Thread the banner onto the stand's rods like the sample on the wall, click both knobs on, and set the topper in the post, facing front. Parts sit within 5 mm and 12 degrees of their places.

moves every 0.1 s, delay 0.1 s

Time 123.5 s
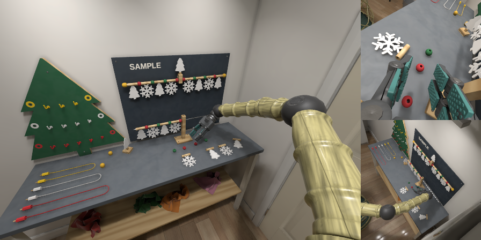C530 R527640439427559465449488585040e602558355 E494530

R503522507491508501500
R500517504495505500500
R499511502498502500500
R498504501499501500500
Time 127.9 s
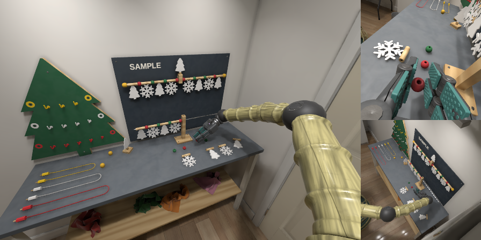C530 R531642437423553466459500591022e605557354 E494530

R519494512507503489500
R528493517510504483500
R536491522513505479500
R541490525515506476500e495459488
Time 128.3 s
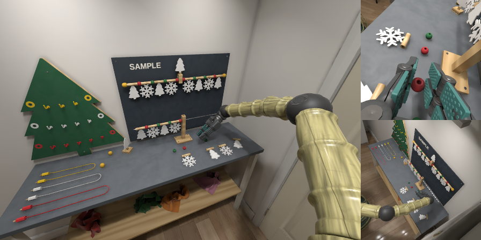C530 R541639444434571477463496593022e605545351 E494530

R544488527516507474500e491458489
R545488527517506474500
R545488527517506473500
R546488528517507473500
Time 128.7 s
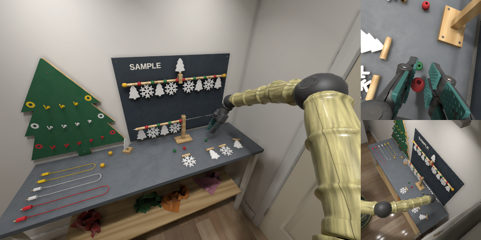C530 R561635455464593502469487594022e599528347 E494530

R546487528517507473500
R546487527516506473500
R545487527516506473500e452479501
R544488527516507474500
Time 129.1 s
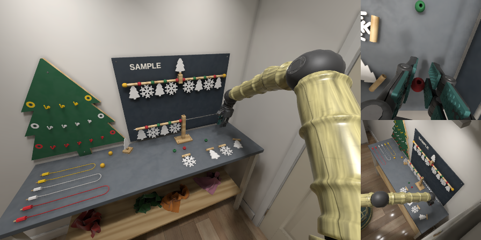C530 R582629467504596526471476593022e582517347 E494530

R539488524515506477500
R532489520513505480500
R523492513509504485500
R513495508506502490500
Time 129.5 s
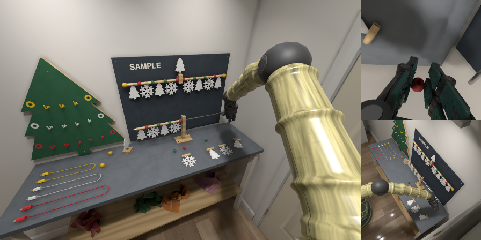C530 R599625476535584542470467590022e562516350 E494530

R506499504
hold
hold
hold
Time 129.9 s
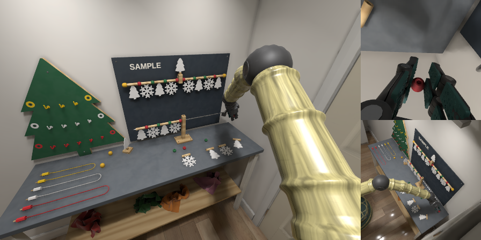C530 R601624478540580545469466589022e558517351 E494530

hold
R498497505
R497495511
R495492518
